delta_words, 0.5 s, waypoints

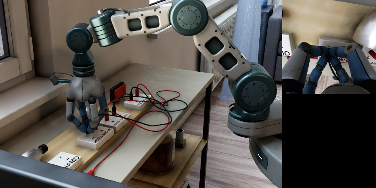R -152 501 1002, 3 100 -1, 88 -2 48, 10, tips 0 -15 156, 13 0 156, 0 14 156, -16 0 156. Base. Camera 576, 0 37 93, 100 0 0

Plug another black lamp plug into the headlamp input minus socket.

R left 6 down 3 away 2 tipaway 1 tipleft 2 close 4t500502499i498500499m500498499r503500499 B500500500
